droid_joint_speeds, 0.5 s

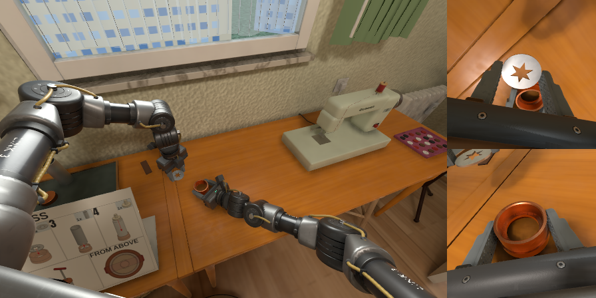R joints 45 1 -91 64 5 -8 -129, 560 196 779, 44 82 -37, 88 -47 0, 64. L joints 90 34 -115 89 -65 0 31, 561 292 850, 0 0 -100, 91 -42 0, 50. Torso joints 762. Base. Camera 149 16 1461, 69 13 -71, 19 -98 0

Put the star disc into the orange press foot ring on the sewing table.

[0.00, -0.01, 0.00, -0.01, 0.00, 0.01, 0.00, 0.54, -0.08, -0.37, 0.00, -0.12, 0.02, -0.01, 0.15, 0.63, 0.002, 0.000, 0.000, 0.000]
